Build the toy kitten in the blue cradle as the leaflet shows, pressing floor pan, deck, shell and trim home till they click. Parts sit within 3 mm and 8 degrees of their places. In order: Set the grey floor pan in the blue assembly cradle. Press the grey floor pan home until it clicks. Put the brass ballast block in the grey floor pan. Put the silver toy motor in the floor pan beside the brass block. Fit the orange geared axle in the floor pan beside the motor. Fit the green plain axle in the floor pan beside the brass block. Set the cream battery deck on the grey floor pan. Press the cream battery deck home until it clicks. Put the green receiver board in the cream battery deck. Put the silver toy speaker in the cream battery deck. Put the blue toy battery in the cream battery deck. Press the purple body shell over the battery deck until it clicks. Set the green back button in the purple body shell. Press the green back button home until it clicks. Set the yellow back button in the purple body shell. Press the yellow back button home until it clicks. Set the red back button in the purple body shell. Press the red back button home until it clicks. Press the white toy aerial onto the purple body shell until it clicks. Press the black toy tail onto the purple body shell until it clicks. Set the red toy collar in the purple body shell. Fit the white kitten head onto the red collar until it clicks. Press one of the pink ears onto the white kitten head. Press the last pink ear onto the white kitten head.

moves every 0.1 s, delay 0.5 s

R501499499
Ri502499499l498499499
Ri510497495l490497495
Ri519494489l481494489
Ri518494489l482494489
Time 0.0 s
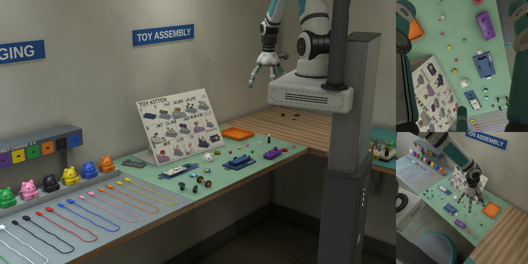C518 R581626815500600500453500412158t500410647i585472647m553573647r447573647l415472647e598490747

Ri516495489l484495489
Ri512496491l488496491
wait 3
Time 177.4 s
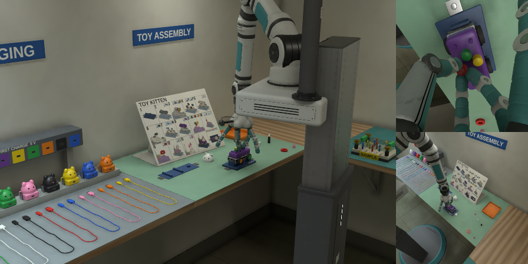C518 R547685763500600500545500589009t500487646i595469643m508510647r493510646l411471645e554522743

Rt500507496m496495497r503496497
Rt500502499m499498499r501499499
Rt500499500m501500500r499500500
hold
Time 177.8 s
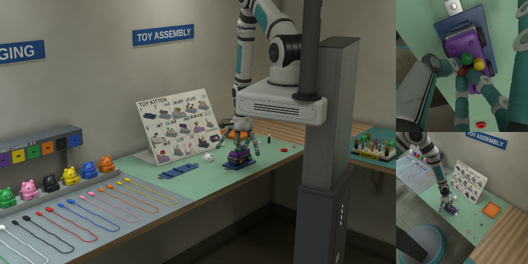C518 R547687763500600500545500589009t500487646i595469643m508510647r493510646l411471645e554524745

Rt500499500m501501500r500501500
Rt500499500r500501500
Rt500498500i501500499m502502500r499502500l498500499
hold
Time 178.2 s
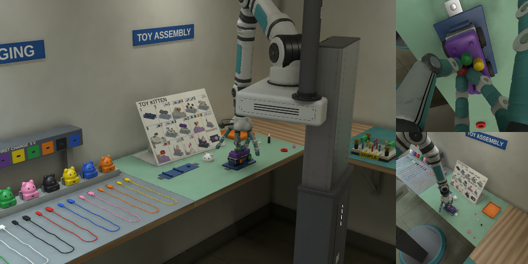C518 R547687763500600500545500589011t500487646i595469643m508510647r492511647l411471645e553524745

Ri502499499l497499499
Ri505498497l494498497
Rm500501500
R501496500
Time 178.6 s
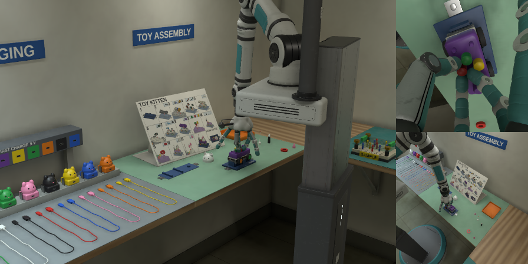C518 R547687763500600500545500590014t500485647i595469643m509512647r492512647l411471645e553524745

R501492500l499499499
R501490499i505499497l494498497
R500491499i508497493r499501500l489496493
Ri508497493l487496491
R501498499i508497493l490497492
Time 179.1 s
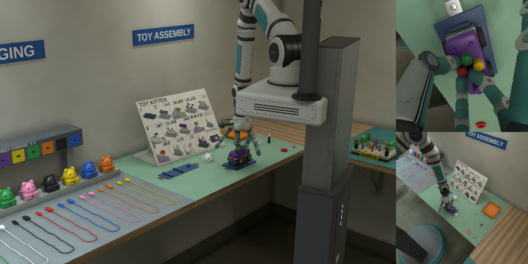C518 R547687763500600500545500589017t500483647i599468640m510513647r491513647l405469642e553524745

Ri507498495
Rl496499496
Rt500502500i502500498m498498500r501498500l497499497
Rt500505500m497496500r503496500l498499498
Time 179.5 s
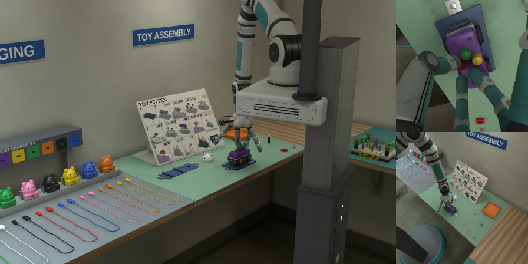C518 R547683764500600500545500589017t500483647i604466636m510514647r490513647l397467637e554521743

Rt500505500m497495500r503495500
Rt500505500i503499497m496495500r504495500
Rt500505500m496495500r504495500
Rt500505500m495494501r504495500
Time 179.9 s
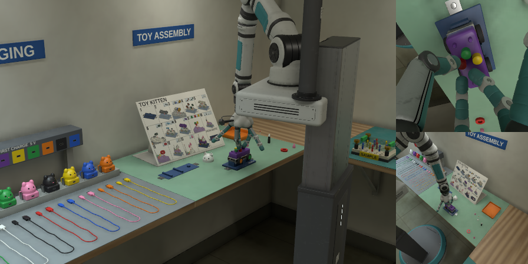C518 R547683764500600500545500589018t500483647i612464630m510514647r490514647l389464630e554521743

Rt500505500m495494501r505494501
R500503498t500503498m495495498r505495499l501500501
R499506497t500506496i501499499m493492495r507493495l503501503
R499507496t500507496i498500501m492492495r508493495l506502505
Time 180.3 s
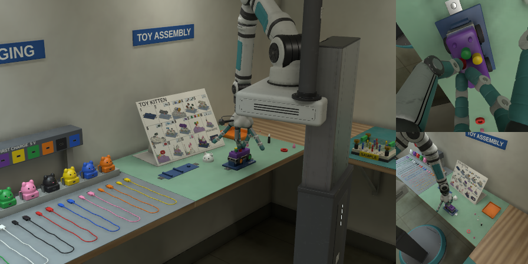C518 R547683764500600500545500589007t500489647i609465632m507509648r493509648l387463629e554521743

R499509495t500504498i497501502m494495497r507495497l506502505
Rt500505498m493494497r508494497l506502505
R500507494t500506497i495502504m493493496r508493496l505502504
R500503495i495502504l505502504
